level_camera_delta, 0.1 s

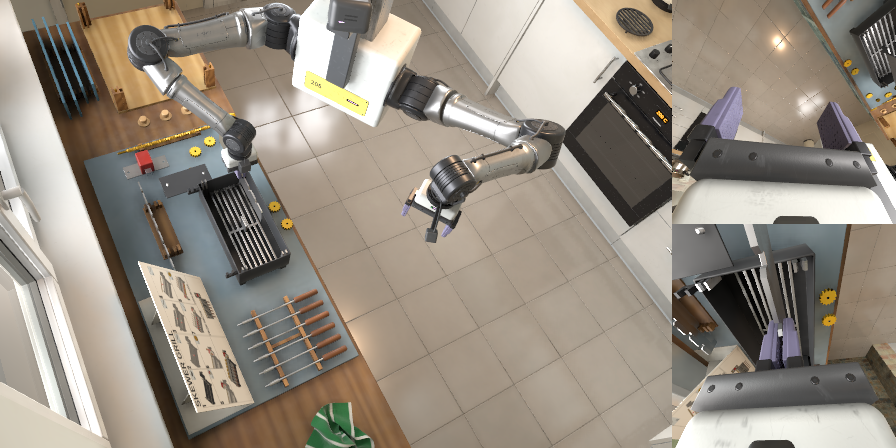R -72 1427 929, 1 100 -3, 89 1 46, 4. L 386 1063 608, 0 100 0, -89 0 46, 94. Base. Camera 2454, 14 87 47, 99 -16 0

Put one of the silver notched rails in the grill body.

R523500512500500499496 L500500500 B500500500
